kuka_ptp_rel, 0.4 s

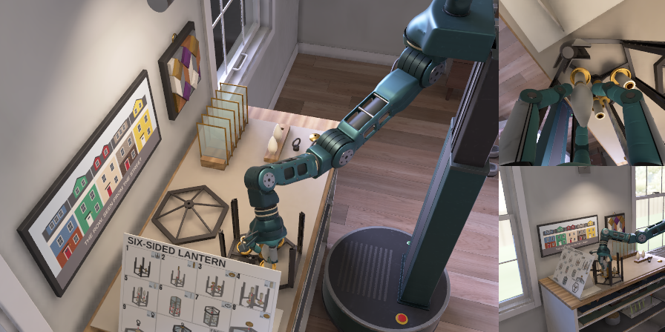R joints -53 59 48 34 -92 117, 391 505 970, 3 -5 -100, 54 -84 6, 35, tips 0 -25 153, 23 13 152, -22 13 152. Torso joints 672. Base. Camera 174 1265 2116, 23 -66 -71, -95 -30 -3

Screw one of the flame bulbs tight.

PTP_REL {A1 0.34, A2 3.14, A3 -7.05, A4 2.03, A5 -1.90, A6 -8.78}
SET_thumb({thumb_x 0.0, thumb_y -1.0, thumb_z -0.7})
SET_index({index_x -1.2, index_y -0.5, index_z -1.0})
